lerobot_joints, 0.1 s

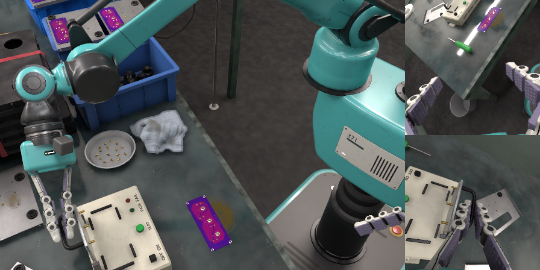R joints 22 59 119 48 83 79, 771 -273 919, 39 64 -67, 92 -33 22, 8. L joints 17 17 159 46 73 87, 457 123 934, 48 -58 -66, -86 -45 -24, 116. Torso joints 124. Camera 861 157 1568, -48 -47 -74, -71 71 1
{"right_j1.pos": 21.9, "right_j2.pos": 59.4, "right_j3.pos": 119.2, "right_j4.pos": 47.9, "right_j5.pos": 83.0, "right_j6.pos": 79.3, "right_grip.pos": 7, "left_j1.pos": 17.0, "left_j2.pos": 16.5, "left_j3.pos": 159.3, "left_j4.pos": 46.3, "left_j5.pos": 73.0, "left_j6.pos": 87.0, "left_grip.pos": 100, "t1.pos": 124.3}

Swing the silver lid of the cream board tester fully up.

{"right_j1.pos": 21.9, "right_j2.pos": 60.9, "right_j3.pos": 118.5, "right_j4.pos": 48.0, "right_j5.pos": 83.2, "right_j6.pos": 79.5, "right_grip.pos": 15, "left_j1.pos": 17.0, "left_j2.pos": 16.5, "left_j3.pos": 159.3, "left_j4.pos": 46.2, "left_j5.pos": 73.0, "left_j6.pos": 87.0, "left_grip.pos": 100, "t1.pos": 124.3}
